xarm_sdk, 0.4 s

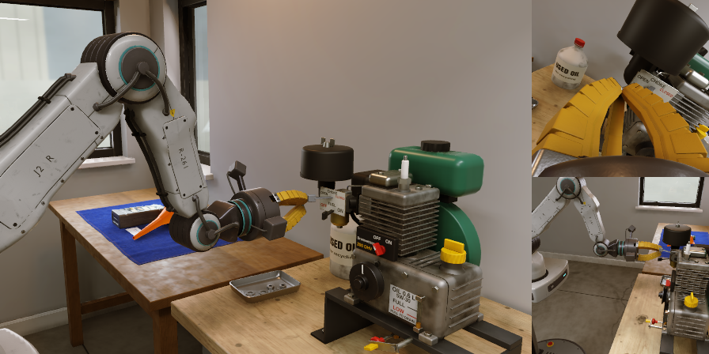R 646 77 1117, 99 13 -1, 9 -70 71, 1. Camera 79 -602 1346, 57 80 -20, 82 -58 0
arm.set_servo_cartesian([645.5, 76.5, 1116.6, 90.4, -44.9, 97.0])
arm.set_gripper_position(7)

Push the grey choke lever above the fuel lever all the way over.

arm.set_servo_cartesian([643.6, 41.0, 1117.5, 90.1, -45.0, 93.5])
arm.set_gripper_position(8)
